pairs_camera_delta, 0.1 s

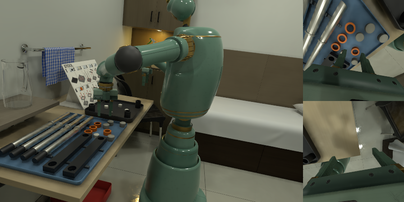R -50 -143 1577, -12 95 29, 19 -27 95, 110. L -228 61 980, -9 97 22, 95 2 32, 42. Base. Camera 1231, 11 -95 -29

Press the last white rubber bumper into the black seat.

R: position x=+0 y=+0 z=+0 rotation rx=+0.1 ry=+0.0 rz=+0.0 | L: position x=-14 y=+20 z=-39 rotation rx=+3.2 ry=-4.3 rz=-0.3 | base forward=+0 left=+0 turn_left=+0.0
